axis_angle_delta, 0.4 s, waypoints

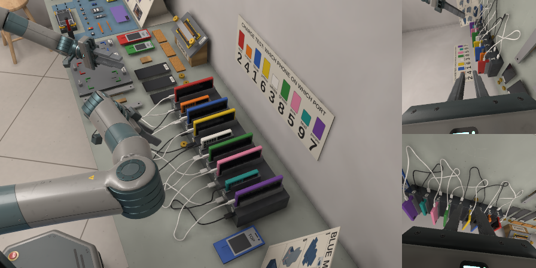R 605 -11 199, 54 11 -84, -19 98 0, 40. L 607 405 204, 67 -74 0, 0 0 -100, 25. Base. Camera 435 -801 1122, 26 60 -75, 92 -40 0

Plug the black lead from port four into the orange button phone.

right position: -3.8 -6.7 0.9; rotation: -0.08 0.32 0.94 4.1
left position: 0.0 0.0 0.0; rotation: 0.90 0.01 0.43 0.1
base: 0.0 0.0 0.0
